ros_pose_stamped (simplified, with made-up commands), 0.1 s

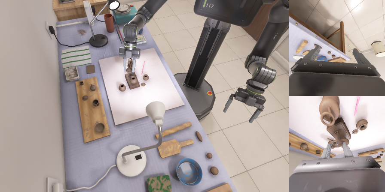R 465 -353 853, 48 16 -86, -33 94 0, 38. L 483 254 863, 50 0 -87, 0 100 0, 110. Camera 1001 3 1558, -49 -23 -84, -45 89 1
right_pose: {position: {x: 0.4647, y: -0.3531, z: 0.8530}, orientation: {x: -0.161, y: 0.952, z: 0.041, w: 0.258}}
right_gripper: {position: 0.0383}
left_pose: {position: {x: 0.4827, y: 0.2537, z: 0.8629}, orientation: {x: -0.001, y: 0.966, z: -0.001, w: 0.259}}
left_gripper: {position: 0.1100}

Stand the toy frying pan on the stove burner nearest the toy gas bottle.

right_pose: {position: {x: 0.4550, y: -0.3506, z: 0.8281}, orientation: {x: -0.165, y: 0.951, z: 0.043, w: 0.257}}
right_gripper: {position: 0.0369}
left_pose: {position: {x: 0.4830, y: 0.2538, z: 0.8629}, orientation: {x: -0.001, y: 0.966, z: -0.001, w: 0.258}}
